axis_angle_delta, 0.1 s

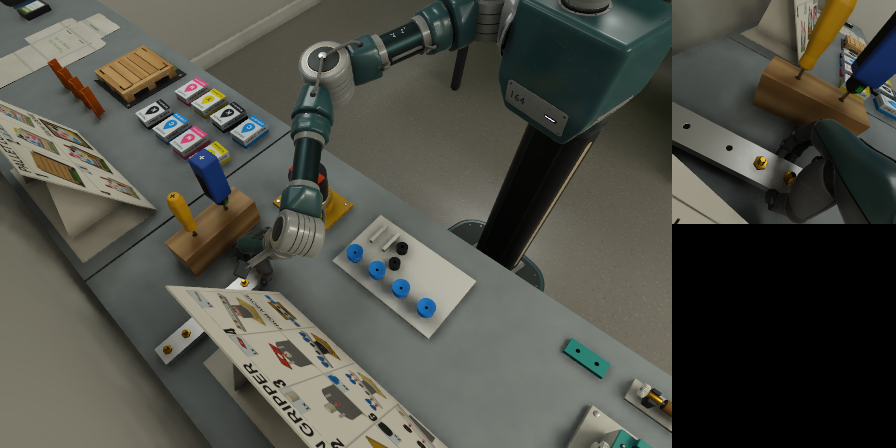R 682 -114 17, 22 5 -97, 21 -98 -1, 37, tips 15 21 124, 23 72 125, 7 72 125, -10 40 61, -21 39 55. Base. Camera 731 334 765, -28 -50 -82, -83 56 -6

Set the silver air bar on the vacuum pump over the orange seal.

position: -0.1 0.0 0.0; rotation: -0.37 -0.73 0.57 0.2; gripper: 2.2; thumb: 0.1 1.9 -0.5; index: -0.1 -1.1 -0.2; middle: 0.0 -1.1 -0.3; ring: 0.0 0.0 -0.3; little: 0.0 0.0 -0.2
base: 0.0 0.0 0.0
